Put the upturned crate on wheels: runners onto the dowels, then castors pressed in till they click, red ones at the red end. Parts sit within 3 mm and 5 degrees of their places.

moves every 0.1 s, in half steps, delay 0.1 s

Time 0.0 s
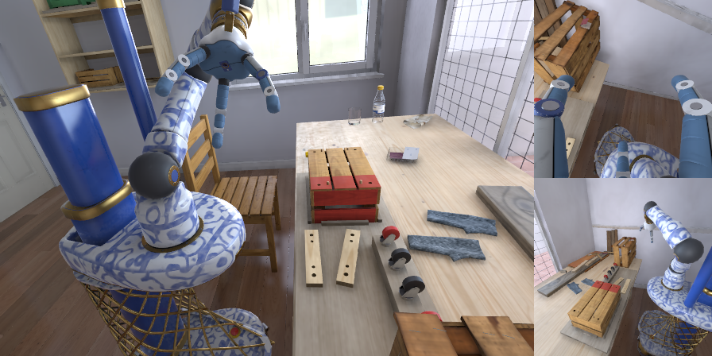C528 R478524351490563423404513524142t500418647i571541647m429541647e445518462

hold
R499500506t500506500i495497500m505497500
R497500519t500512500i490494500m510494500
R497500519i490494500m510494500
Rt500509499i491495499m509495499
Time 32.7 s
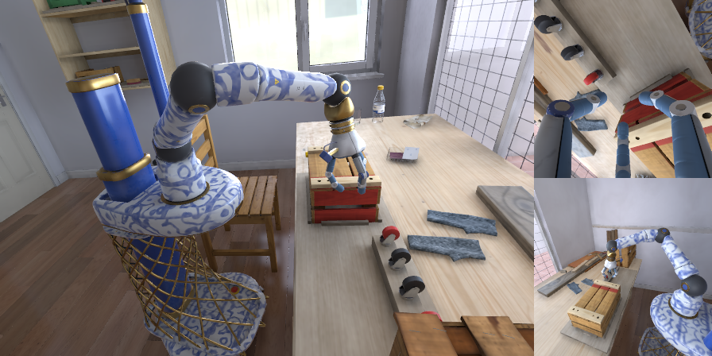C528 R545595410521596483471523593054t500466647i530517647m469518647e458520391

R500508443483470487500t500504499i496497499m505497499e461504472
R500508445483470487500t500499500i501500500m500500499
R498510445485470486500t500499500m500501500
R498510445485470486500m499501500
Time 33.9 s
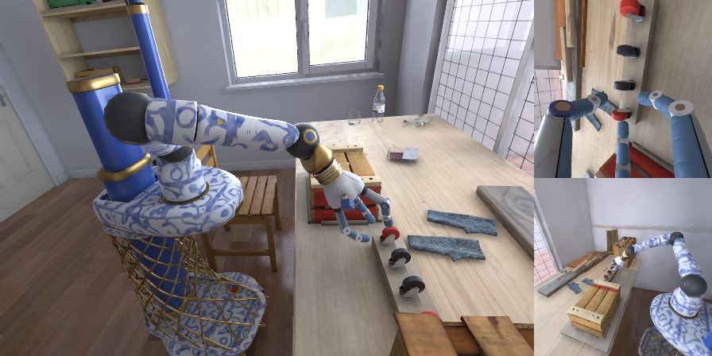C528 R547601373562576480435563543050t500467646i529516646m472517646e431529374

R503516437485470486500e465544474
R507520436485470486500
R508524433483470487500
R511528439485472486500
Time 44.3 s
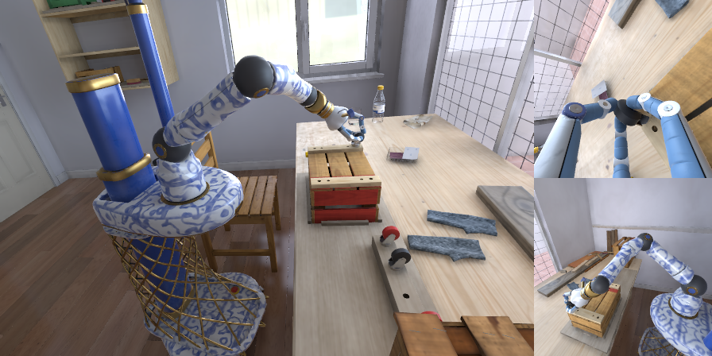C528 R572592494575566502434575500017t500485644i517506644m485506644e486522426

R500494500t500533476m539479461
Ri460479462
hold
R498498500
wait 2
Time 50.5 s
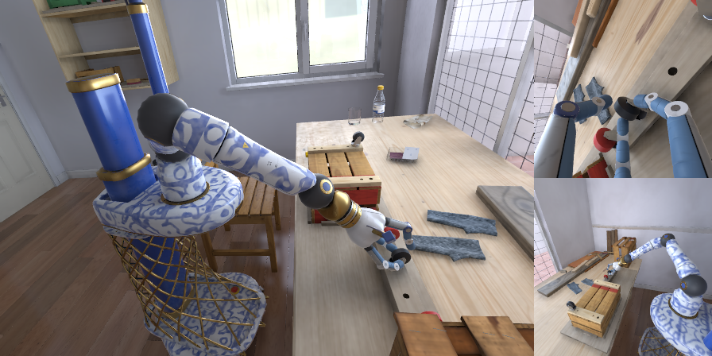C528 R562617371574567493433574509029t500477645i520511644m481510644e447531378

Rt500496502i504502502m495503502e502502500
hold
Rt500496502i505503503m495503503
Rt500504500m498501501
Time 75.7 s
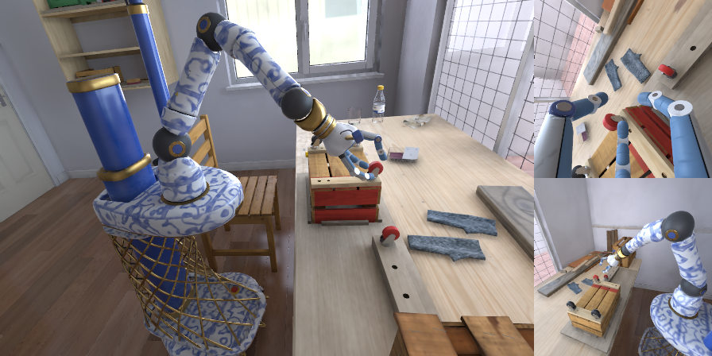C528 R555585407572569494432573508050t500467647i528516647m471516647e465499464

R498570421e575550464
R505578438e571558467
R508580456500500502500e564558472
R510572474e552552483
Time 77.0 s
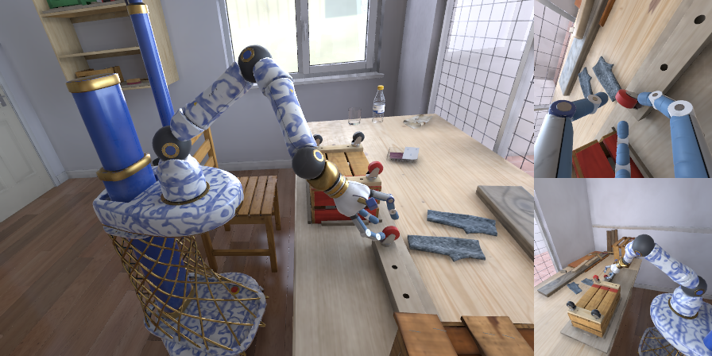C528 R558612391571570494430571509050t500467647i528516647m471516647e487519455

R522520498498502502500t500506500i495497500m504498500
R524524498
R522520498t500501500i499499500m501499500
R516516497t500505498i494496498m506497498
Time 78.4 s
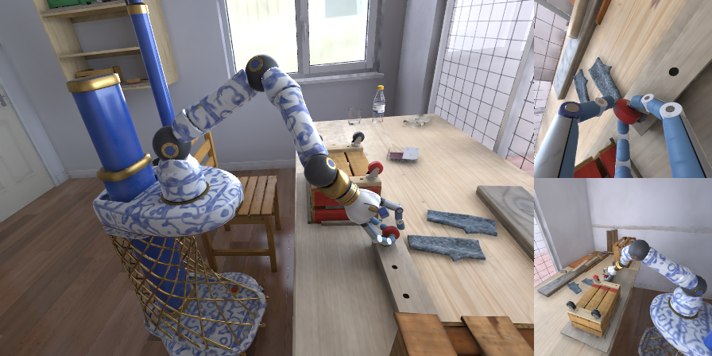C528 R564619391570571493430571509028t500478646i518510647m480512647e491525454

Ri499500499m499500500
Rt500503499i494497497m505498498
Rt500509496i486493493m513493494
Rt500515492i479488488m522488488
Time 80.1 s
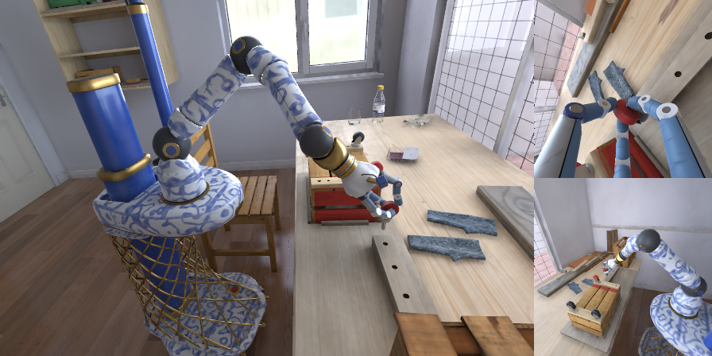C528 R561597395570571493430571509021t500482646i515508646m482510646e479510458

R446448564
R443454569
R442458571
R440460574500498500500
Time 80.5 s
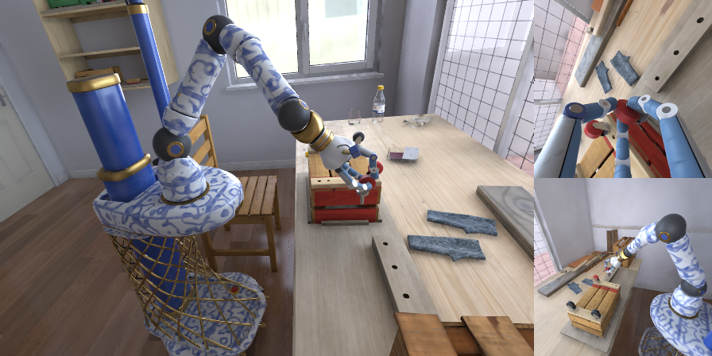C528 R549586410570571492430571509021t500482646i515508646m482510646e460496464

R440464574e384446490
R442468571e375450461
R448476564
R451490557500500502500
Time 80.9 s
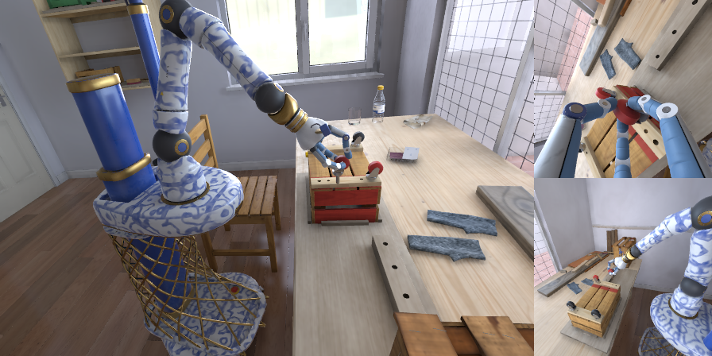C528 R537579425571571493430571508021t500482646i515508646m482510646e434485456

R458498550i478490487m523490487e426488405
R467500544502500500500e453496452
R477506529500500500500e478500482
R487520517e499502482
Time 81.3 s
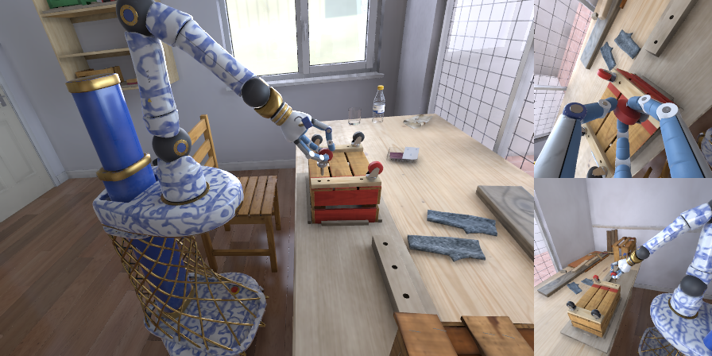C528 R529579434570571492430571508021t500483646i516508646m483510646e422483442

R497518509e509502484
Re507500495
hold
hold
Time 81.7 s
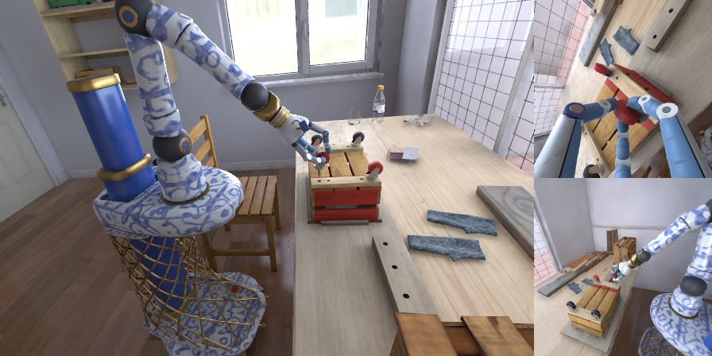C528 R528581435570571493430571508021t500483646i516508646m483510646e423484440

R500506498502500502500
R499514496504500501500e509504484
R500516498i477491488e509504480
R500514500e509504484
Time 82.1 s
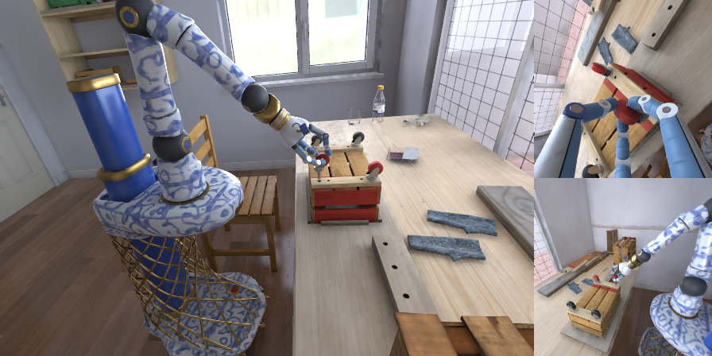C528 R528584434570571494429570510021t500483646i515508646m483510646e424484437

R500510500e508502486
R500510500e508502486
Re505500493
R498502500
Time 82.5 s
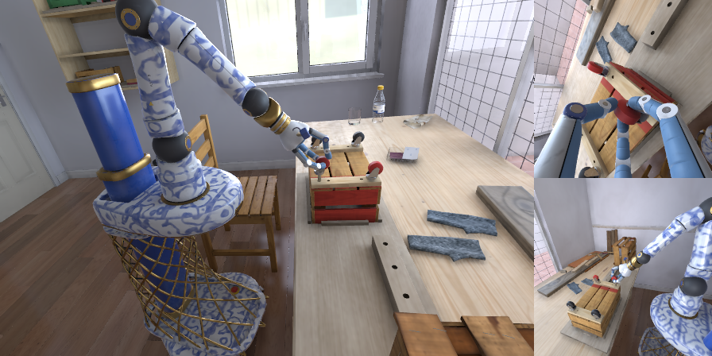C528 R528586434570571494429570510021t500483646i516509647m483510646e426485434

hold
hold
R502510500t500517490i472488482m527486482
R502522500t500529481i460480466m539479467e519508468
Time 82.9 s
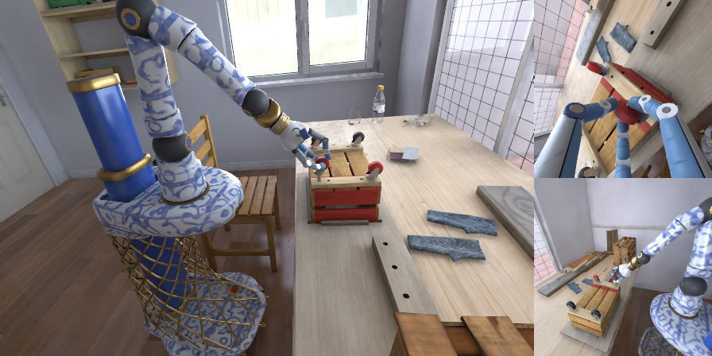C528 R528586434570571494429570510021t500483645i516509647m483510646e427485433

R500526500t500533475i456477456m544476457e522510464
R498524500i456477456m544476456e520512464
R498524500e518512464
R500524500t500531478i456477456m544476456e518514466
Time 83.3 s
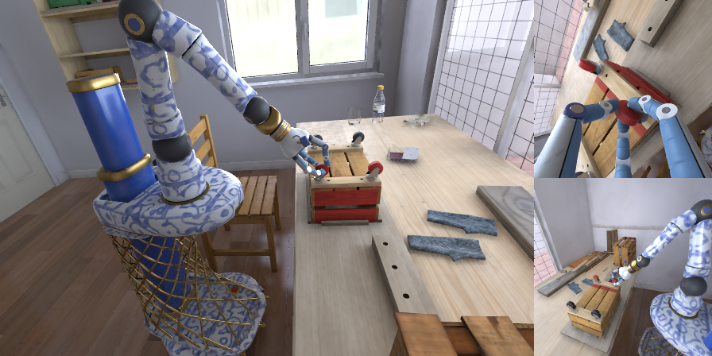C528 R528592434570571494429570509019t500484644i515508646m483509646e431487425

R498524500t500532477e519514468
R496528501t500534475i458478457m542477459e520516464
R498530502e520518464
R498532500e521518468
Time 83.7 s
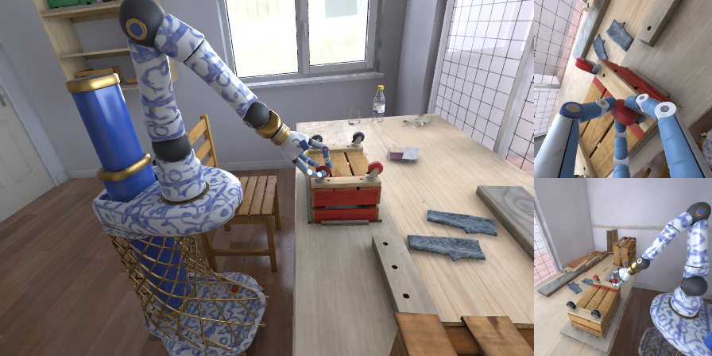C528 R528593434571570493430571509020t500479645i515502644m483504644e433489421

Rt500539473i458482459m542482461
hold
R502512500
R504500499
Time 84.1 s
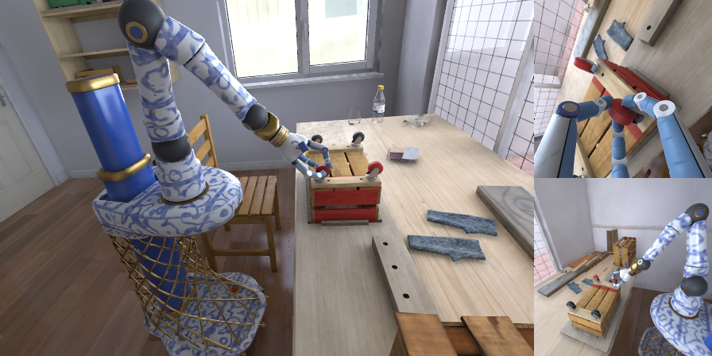C528 R528594434571570494430571509021t500477645i515500643m483502643e433489420

R504492499
R502488500
Rt500537475i458481458m542480460
R500494500t500535476i457479456m542478458
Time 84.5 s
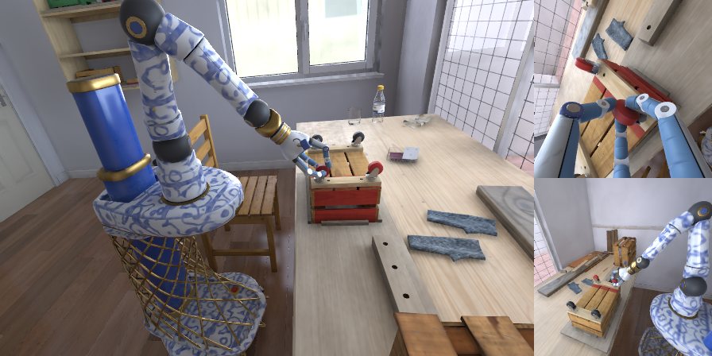C528 R528593434569572494429570510019t500482644i515505645m483506645e431488425

hold
hold
R498500500500500500500
hold
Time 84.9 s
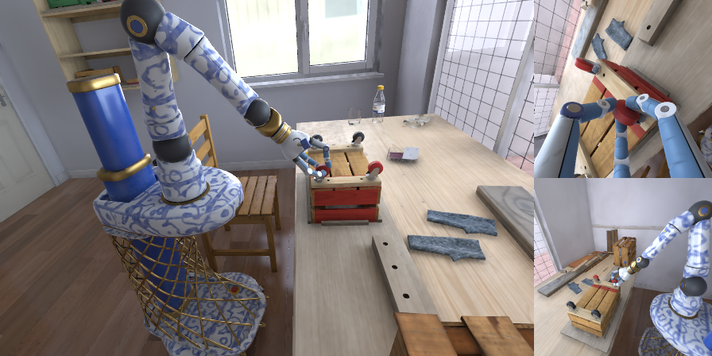C528 R528593434569572494429569509019t500481645i515504645m483506645e431487425

R500498500
hold
R500500500500500500500
hold
hold
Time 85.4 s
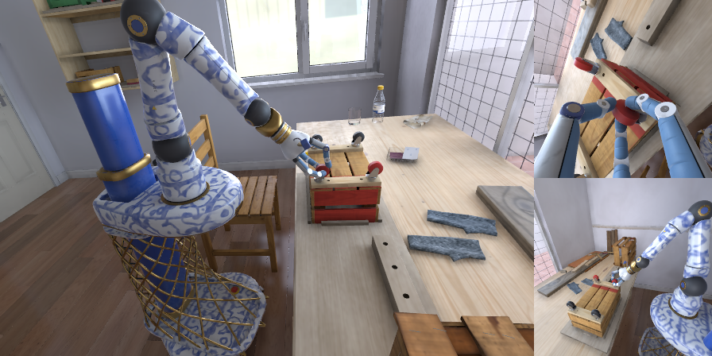C528 R528593434569572494428569509019t500481645i515504645m483506645e432487426

hold
Rt500526486i466483472m534483474
Rt500508497i488494494m512494495
Rt500499500i500500501m500500501
Rt500499499i501501500m499500500
Rt500499499m499501499
Rt500499499i501501499m499501499
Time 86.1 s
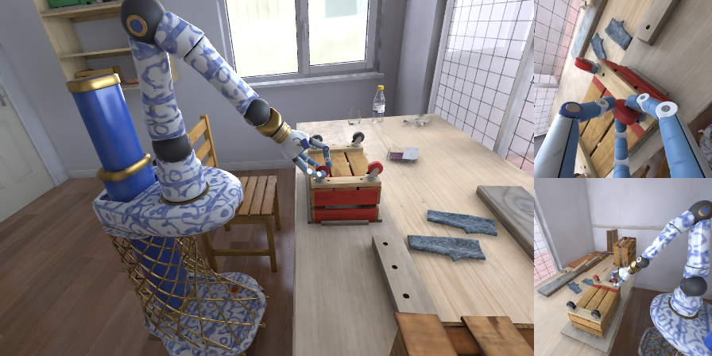C528 R528593434569572494428569509024t500479645i517505646m481507646e431487426

R500500500t500497499i502502499m498502499
Rt500497500
Rt500499500
Rt500500501i504504501m498502501
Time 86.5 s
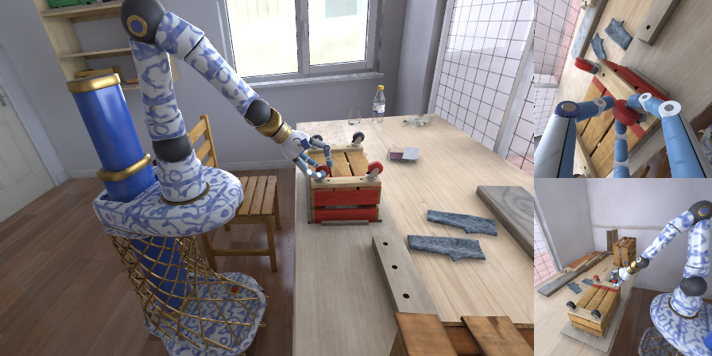C528 R528593434569572494428569509029t500476645i519507645m479508645e432487425

R498494500t500496501i507506501m495505501
R488476500502500498500t500491502i510508502m492507502
R480462502i508507501m493506501
R480464502t500494501m496504501
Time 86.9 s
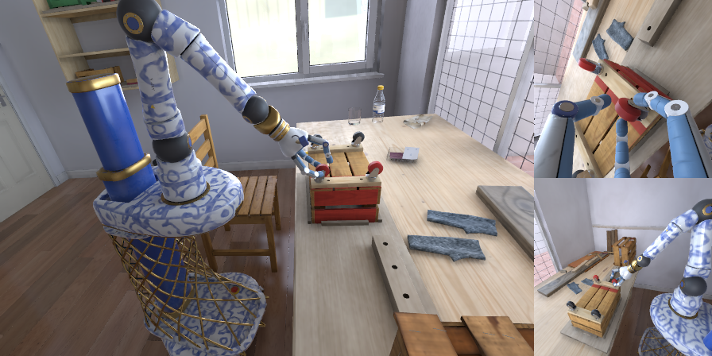C528 R526588435570571494429570510046t500469646i527514646m473514646e426485431

R488474500e464492527
R489476498e470496513
R490476500i500501500m499501500e471496517
R490476502e472496525
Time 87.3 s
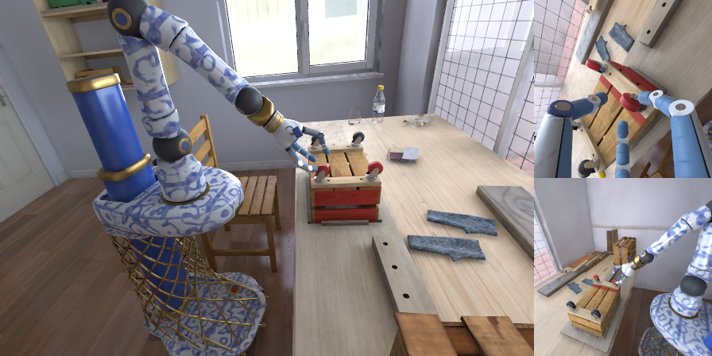C528 R523583435570572494429570510051t500467647i529516646m471516647e419484437

R494474501e473498519
R494474499e470502493
R492460499500500498500e457510451
R490442500e444520414
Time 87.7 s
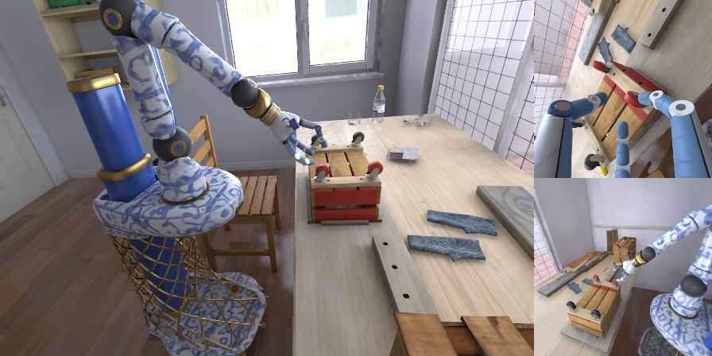C528 R522576435570571494430571510051t500467647i529517646m470517647e412484435

R490436500500500502500e450526411
R494444501
R498456500
R500468500
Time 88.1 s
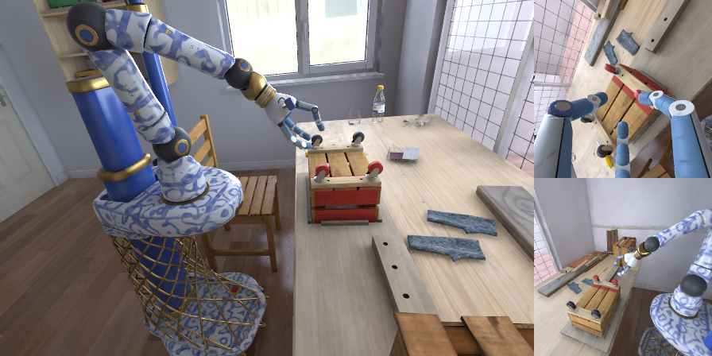C528 R520564435570571494429570510051t500467647i529517646m470517647e403489420

R500480500
R500492500
hold
hold
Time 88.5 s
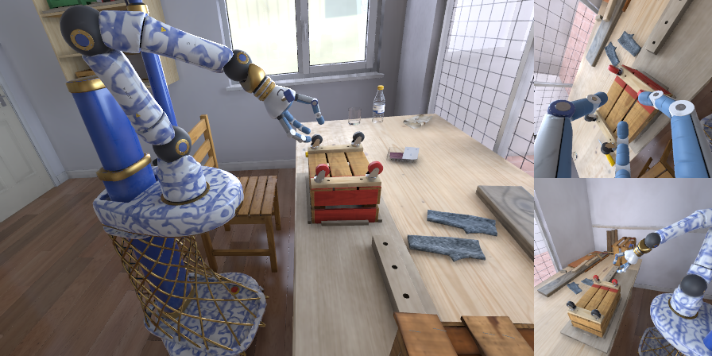C528 R520562435570571494429570510051t500467647i529517646m470517647e402490419

hold
hold
hold
hold
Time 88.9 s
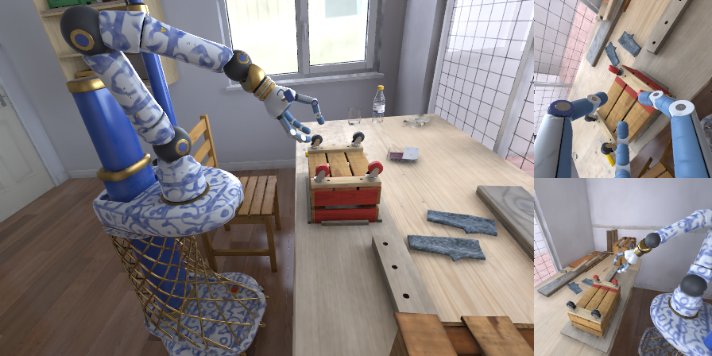C528 R520562435570571494429570510051t500467647i529517646m470517647e402490419

hold
hold
hold
hold
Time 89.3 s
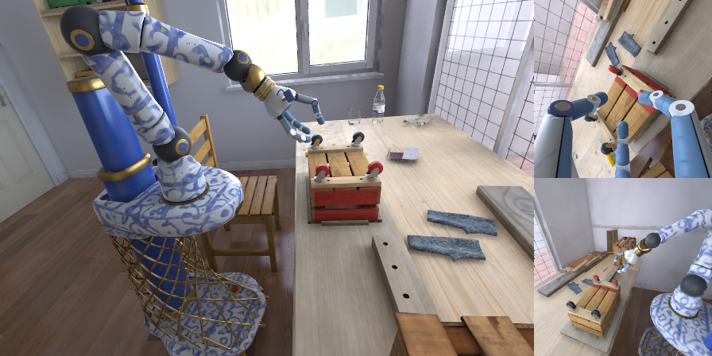C528 R520562435570571494429570510051t500467647i529517646m470517647e402490419

done
